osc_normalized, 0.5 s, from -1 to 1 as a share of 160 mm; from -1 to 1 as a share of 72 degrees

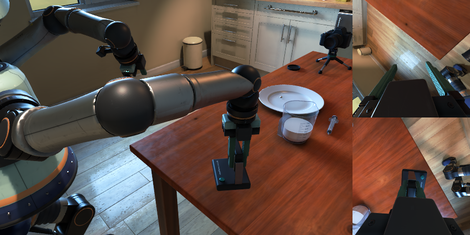R 445 -480 138, 0 0 -100, -77 63 0, 20. L 433 -78 236, 41 33 -85, -67 -52 -53, 80. Camera 4 -794 614, 53 66 -53, 76 -65 -5

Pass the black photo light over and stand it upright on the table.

[0.019, 0.235, 0.047, -0.005, 0.002, 0.284, 1.00, -0.069, -0.120, -0.085, 0.072, -0.132, -0.237, -1.00]
